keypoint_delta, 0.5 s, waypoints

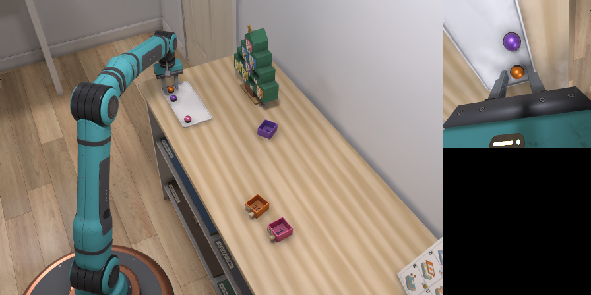R -251 1296 1630, 0 100 0, -95 0 -32, 40. Base. Camera 1322, -2 71 70, 100 3 0

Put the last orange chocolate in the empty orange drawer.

R499500500496501498506501502 B500500500
